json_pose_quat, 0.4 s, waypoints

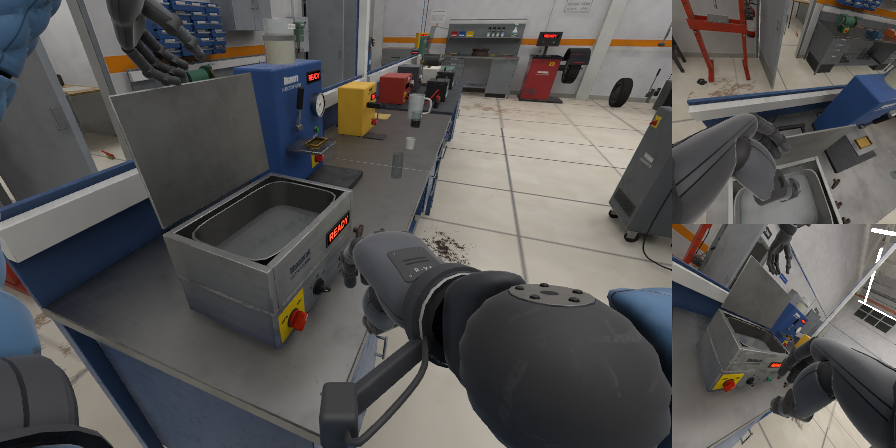R 333 172 310, 27 32 -91, 59 69 42, 31, tips 15 27 125, 26 74 125, 6 75 125, -15 75 121. L 463 626 518, 70 -22 -68, 13 -90 42, 40, tips 16 -18 124, 26 -75 124, 6 -75 125, -15 -75 121. Head 36 32. Camera 113 55 565, 69 49 -53, 58 -81 0
{"right": {"position": [0.333, 0.172, 0.310], "rotation": [0.073, 0.338, 0.916, 0.203], "gripper": 0.031, "thumb": [0.015, 0.027, 0.125], "index": [0.026, 0.074, 0.125], "middle": [0.006, 0.075, 0.125], "ring": [-0.015, 0.075, 0.121]}, "left": {"position": [0.463, 0.626, 0.518], "rotation": [0.178, 0.906, 0.143, 0.357], "gripper": 0.040, "thumb": [0.016, -0.018, 0.124], "index": [0.026, -0.075, 0.124], "middle": [0.006, -0.075, 0.125], "ring": [-0.015, -0.075, 0.121]}, "head": [0.621, 0.559]}

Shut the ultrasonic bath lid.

{"right": {"thumb": [0.015, 0.026, 0.125]}, "left": {"position": [0.466, 0.672, 0.530], "rotation": [0.227, 0.853, 0.266, 0.388], "gripper": 0.039, "thumb": [0.017, -0.019, 0.124], "middle": [0.006, -0.074, 0.125], "ring": [-0.016, -0.075, 0.121]}, "head": [0.622, 0.560]}
